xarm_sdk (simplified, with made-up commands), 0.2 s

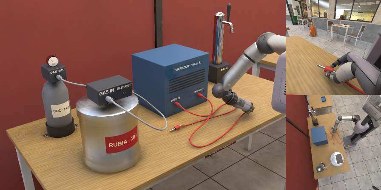R 413 -285 29, 15 -66 -74, -98 -21 -1, 5, tips 13 27 104, 13 51 105, 6 38 53, -8 35 47. Base. Camera -375 964 749, 72 -56 -41, -62 -78 -4
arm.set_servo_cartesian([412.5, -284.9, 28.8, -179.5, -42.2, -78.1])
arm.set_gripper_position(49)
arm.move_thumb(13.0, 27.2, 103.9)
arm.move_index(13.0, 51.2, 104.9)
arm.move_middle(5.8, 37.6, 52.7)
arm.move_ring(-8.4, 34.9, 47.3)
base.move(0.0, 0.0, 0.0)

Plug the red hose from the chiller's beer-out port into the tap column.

arm.set_servo_cartesian([423.5, -300.0, 50.9, -175.1, -42.0, -72.9])
arm.set_gripper_position(0)
arm.move_thumb(16.6, 52.3, 92.9)
arm.move_index(18.0, 26.0, 92.9)
arm.move_middle(5.8, 37.6, 52.6)
arm.move_ring(-8.4, 35.4, 46.8)
base.move(0.2, 0.0, 0.0)
